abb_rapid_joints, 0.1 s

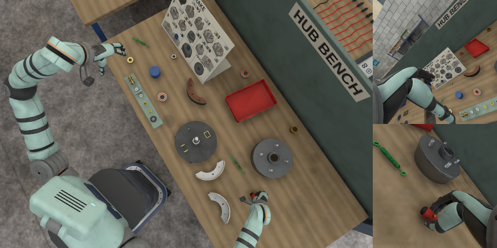R joints 61 81 -62 77 99 -61 40, 565 -482 23, -21 3 -98, 97 -15 -21, 16, tips 13 24 104, 20 53 105, 6 53 105. L joints 133 76 -72 81 138 -121 78, 512 263 494, 0 0 -100, -100 0 0, 81, tips 13 10 103, 18 -89 104, 3 -90 105. Torso joints 201. Base. Camera 429 -155 1235, 13 13 -98, 69 -72 0
T_ROB_R: MoveAbsJ [61.0,81.1,-62.1,77.3,99.2,-61.1,40.0], vmax, fine, tool0;
T_ROB_R: g_MoveTo 16.4;
T_ROB_R: Set_thumb [12.7,24.1,104.0];
T_ROB_R: Set_index [19.6,52.7,105.3];
T_ROB_R: Set_middle [5.7,53.4,104.8];
T_ROB_L: MoveAbsJ [133.0,75.6,-72.1,81.4,137.6,-121.2,78.5], vmax, fine, tool0;
T_ROB_L: g_MoveTo 80.6;
T_ROB_L: Set_thumb [12.7,10.3,103.3];
T_ROB_L: Set_index [17.8,-89.0,104.3];
T_ROB_L: Set_middle [3.5,-89.5,105.2];
Set_torso [200.9];
Set_base [0.0,0.0,0.0];

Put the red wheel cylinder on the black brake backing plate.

T_ROB_R: g_MoveTo 1.6;
T_ROB_R: Set_thumb [14.6,44.9,97.0];
T_ROB_R: Set_index [18.1,41.7,101.4];
T_ROB_R: Set_middle [4.7,43.5,100.9];
Set_base [0.0,-0.2,0.0];
